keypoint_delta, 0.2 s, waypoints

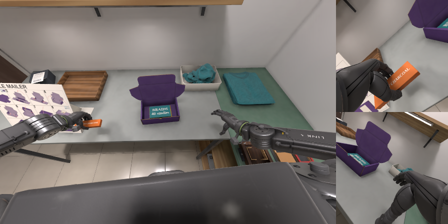R 252 519 262, -24 95 20, -26 -26 93, 81, tips 13 -15 100, 18 93 101, 4 94 103, -11 95 100, -24 92 83. L -414 523 262, 3 100 1, 7 1 -100, 36, tips 13 -14 105, 17 -63 105, 3 -63 105, -10 -63 102, -23 -60 92. Base. Head -6 57. Camera 661, 0 84 54, 100 0 0

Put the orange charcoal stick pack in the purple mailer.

R500500500t500500500i500500500m500500500r500499500l501500501 L563504519510500519512499490t500490498i500505499m500504499r500501500l500499500 B500500500
